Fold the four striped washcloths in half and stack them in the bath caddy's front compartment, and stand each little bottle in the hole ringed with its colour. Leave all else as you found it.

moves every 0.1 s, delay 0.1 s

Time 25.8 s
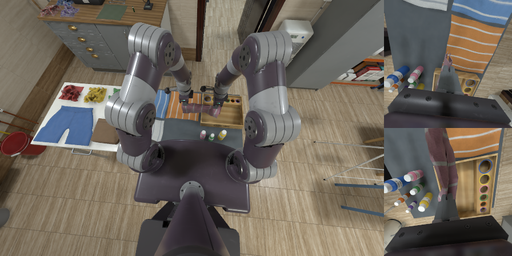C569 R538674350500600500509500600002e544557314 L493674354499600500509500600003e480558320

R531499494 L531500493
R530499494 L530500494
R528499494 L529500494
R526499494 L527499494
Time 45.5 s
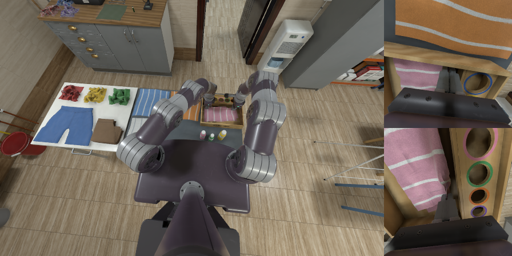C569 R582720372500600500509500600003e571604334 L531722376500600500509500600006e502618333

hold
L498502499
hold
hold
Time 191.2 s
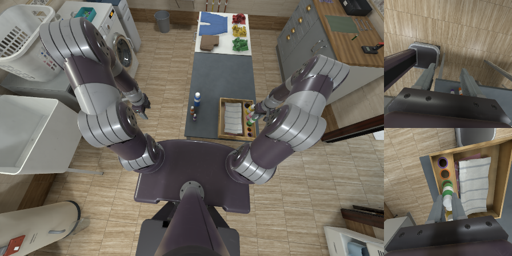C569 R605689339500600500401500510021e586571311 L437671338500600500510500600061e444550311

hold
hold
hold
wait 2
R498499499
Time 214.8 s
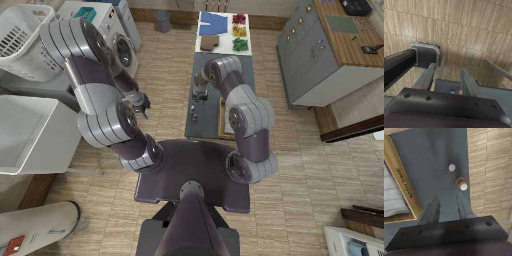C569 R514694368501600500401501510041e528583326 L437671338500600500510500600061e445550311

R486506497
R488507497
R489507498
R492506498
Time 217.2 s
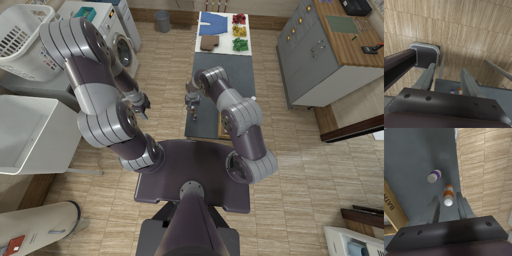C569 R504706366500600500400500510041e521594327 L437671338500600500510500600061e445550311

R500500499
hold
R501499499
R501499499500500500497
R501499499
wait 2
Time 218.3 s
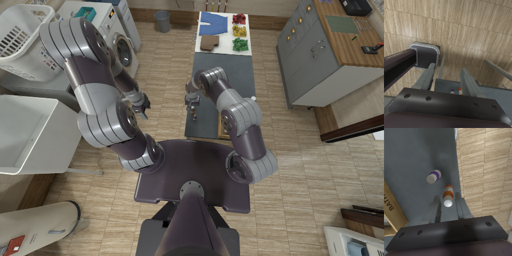C569 R503706366500600500401500510035e521594327 L437671338500600500510500600061e445550311

hold
R501499499500500501497
hold
R501499499500500500497
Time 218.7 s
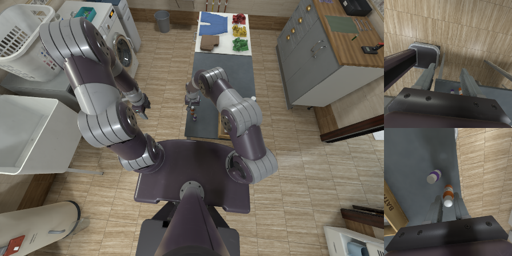C569 R504706366500600500400500510029e521594327 L437671338500600500510500600061e445550311

hold
R500499499500500500497
hold
R501499499500500500497
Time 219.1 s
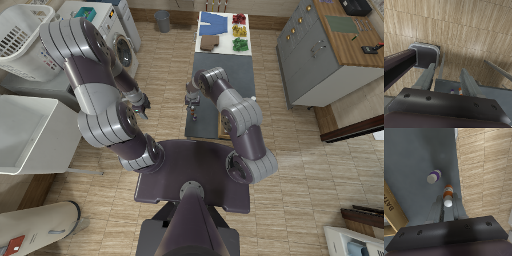C569 R503706366500600500400500510023e521594327 L437671338500600500510500600061e445550311

R501499499
R501499499500500500497
hold
R501499499501500500497
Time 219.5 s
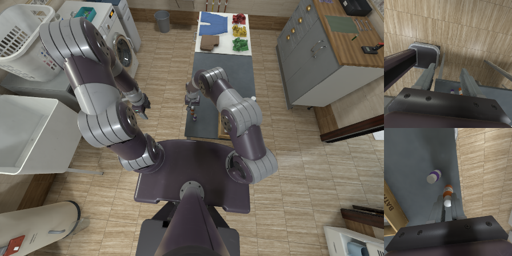C569 R503706366500600500400500510019e521595327 L437671338500600500510500600061e445550311

hold
R501499499500500500497
hold
hold
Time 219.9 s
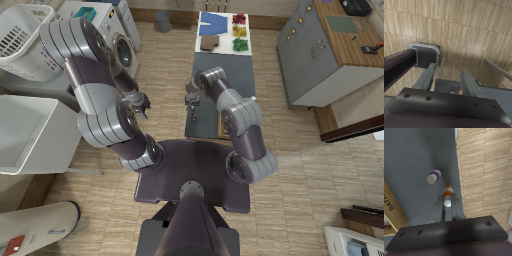C569 R504706366500600500401500510019e521594327 L437671338500600500510500600061e445550311

R500497499
R501494499
R501490499
R501487498
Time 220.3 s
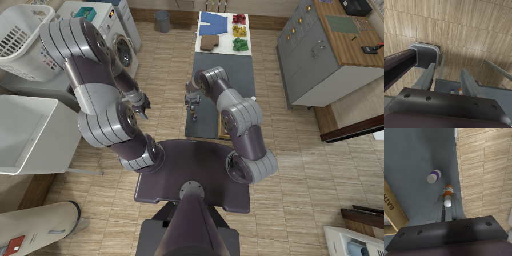C569 R503705366500600500401500510019e521594326 L437671338500600500510500600061e445550310

R501484498
R501482499
R502482499
R502483499
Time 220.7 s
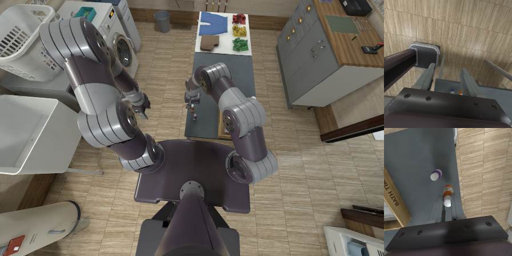C569 R504700366500600500401500510019e522588325 L437671338500600500510500600061e445550311

R502484499
R502486499
R505488498
R508489497
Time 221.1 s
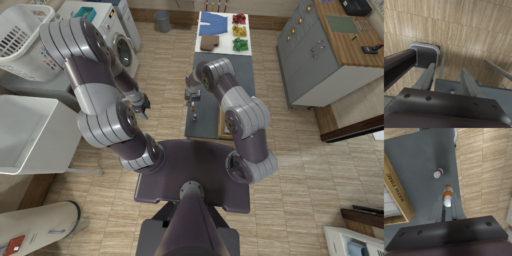C569 R504693366500600500401500510019e523583324 L437671338500600500510500600061e445550311

R513490494
R517491493
R519493492
R521495491
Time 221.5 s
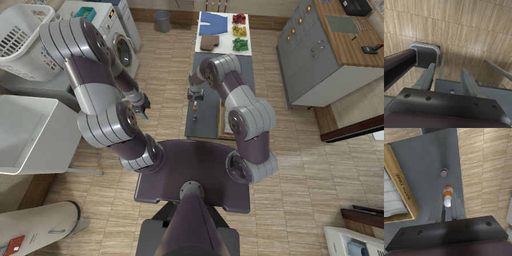C569 R508688365500600500401500510019e526578322 L437671338500600500510500600061e445550311

R524497490
R526499489
R531499487
R535499485
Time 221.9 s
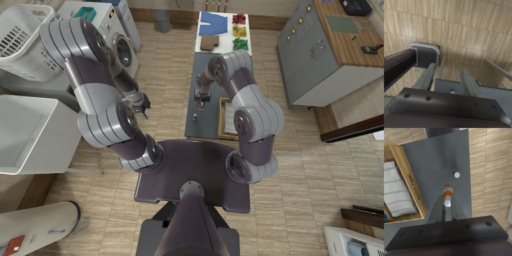C569 R519687361500600500400500510019e532573321 L437671338500600500510500600061e445550311

R539499484
R543500483500500500500
R546500482
R547499481
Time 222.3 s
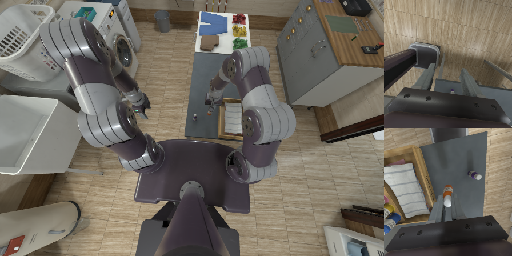C569 R536687354500600501400500510018e542569320 L437671338500600500510500600061e445550311

R549499480
R550499480
R550499481
R549500481
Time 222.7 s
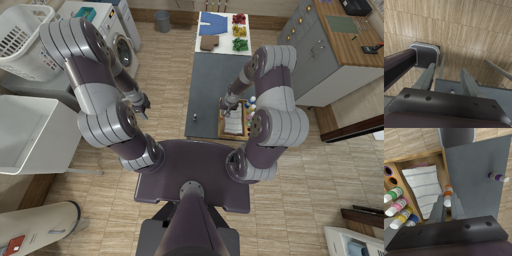C569 R555687347500600501400499510018e556566317 L437671338500600500510500600061e445550311

R547500481499500500500
R545499482
R542499484
R540499485
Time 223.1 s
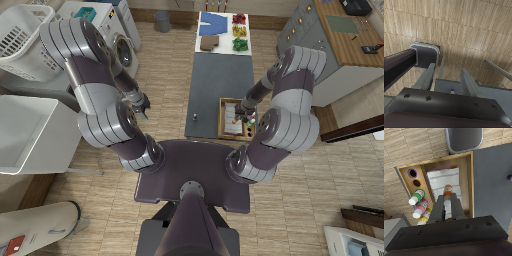C569 R576687339499600500400499510018e570565313 L437671338500600500510500600061e445550311

R536499487
R530499489
R524499491
R519500493
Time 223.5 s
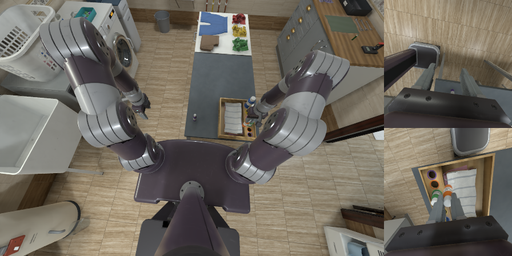C569 R594687332499600500400499510018e580566309 L437671338500600500510500600061e444550311

R515501495
R512502496
R509504497
R508506497
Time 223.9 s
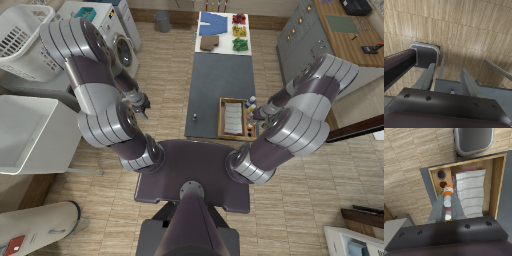C569 R601688330500600500400500510018e585567307 L437671338500600500510500600061e445550311

R507507497
R506506498
R504505498
R503503498
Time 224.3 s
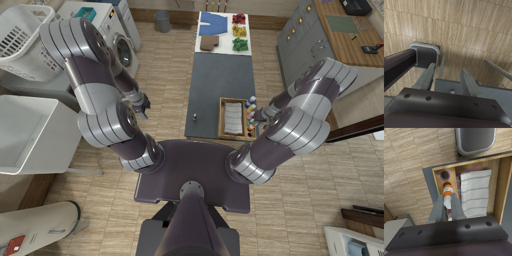C569 R604691329500600500400500510018e587570308 L437671338500600500510500600061e444550311

hold
hold
R499499499
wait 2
R500499499500500500497
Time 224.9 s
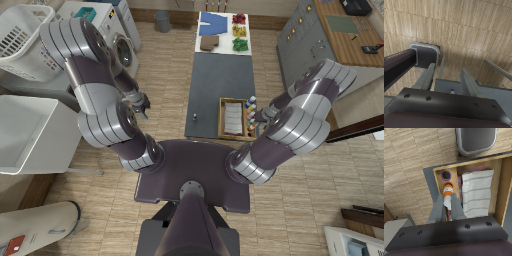C569 R605692329500600500400500510018e588571308 L437671338500600500510500600061e445550311

R499499499
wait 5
R500500499
R500501499
R500501499
R500502499
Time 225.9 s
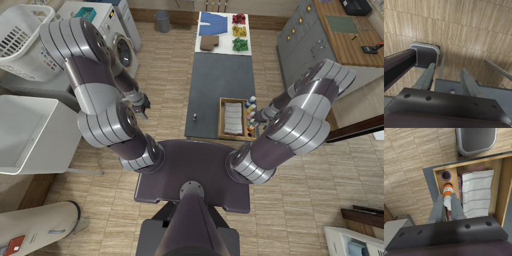C569 R605692329500600500400500510018e588571308 L437671338500600500510500600061e445550311

R500503499
R499503499
R499503499
R500503499
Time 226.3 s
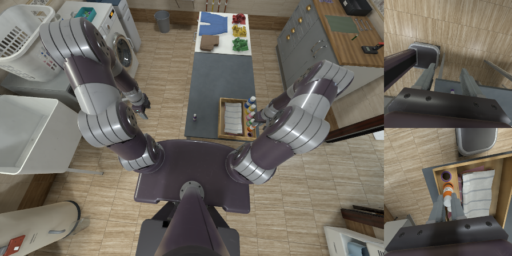C569 R605694329500600500400500510018e589572309 L437671338500600500510500600061e445550311

R500504499
R500504499
R499505499
R499505499
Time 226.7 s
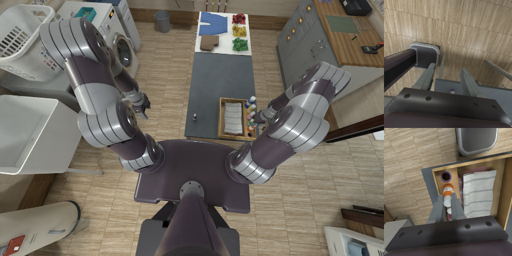C569 R605696329500600500400500510018e589574309 L437671338500600500510500600061e445550311

R500506499
R500507499
R500508499
R500508500
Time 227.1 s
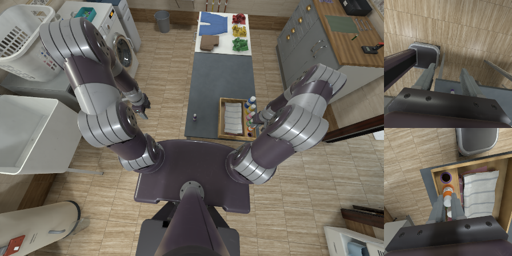C569 R605699329500600500400500510018e590577310 L437671338500600500510500600061e445550311

R499508499
R499507499
R500506499
R500504499
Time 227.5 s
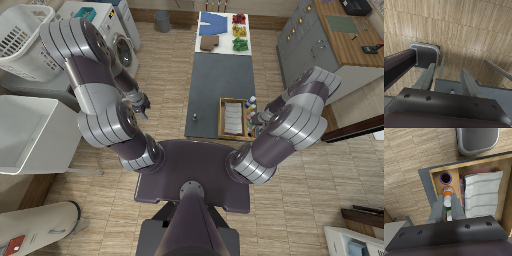C569 R605703329500600500400500510018e591580311 L437671338500600500510500600061e444550311

R500501499501500500500
hold
hold
hold
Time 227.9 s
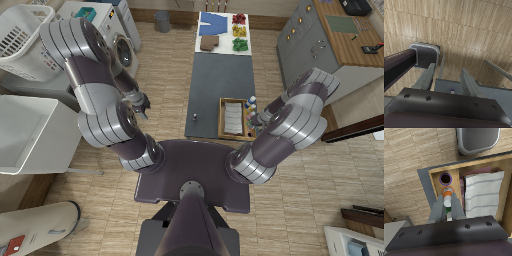C569 R605704329500600500400500510018e592581312 L437671338500600500510500600061e445550311

R500500500500500500516
hold
hold
hold
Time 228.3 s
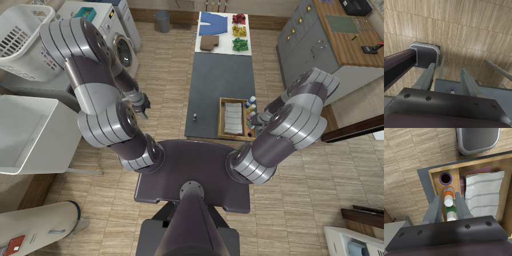C569 R605705329500600500401500510035e592581312 L437671338500600500510500600061e445550311

hold
hold
R499499499
hold
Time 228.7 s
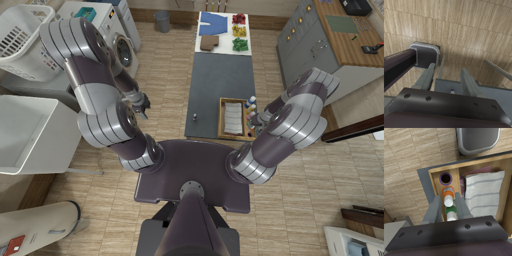C569 R605705329500600500401500510034e591581312 L437671338500600500510500600061e445550311

R500496499
R500491499
R499486499
R498482499
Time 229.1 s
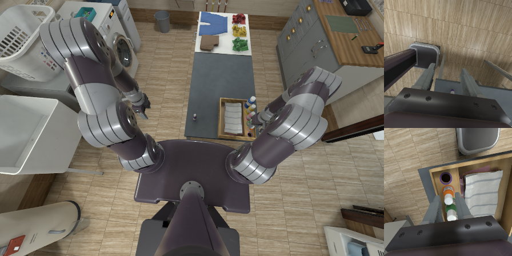C569 R605702329500600500401500510034e591580311 L437671338500600500510500600061e444550311

R499482499
R498486499
R497491500
R494496500
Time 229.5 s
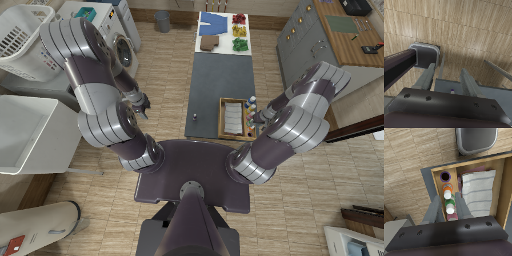C569 R604695329500600500401500510034e589574309 L437671338500600500510500600061e445550311

R488498501
R483498503500500500503
R480498504
R477498503
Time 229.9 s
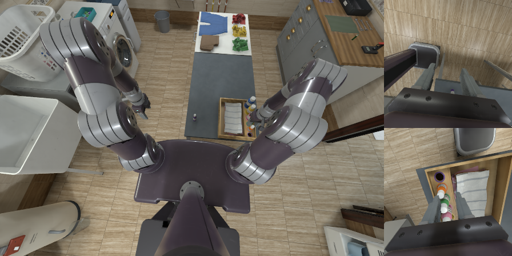C569 R598695330500600500401500510037e586572310 L437671338500600500510500600061e444550311

R475498504
R474499504
R472499505
R469499506
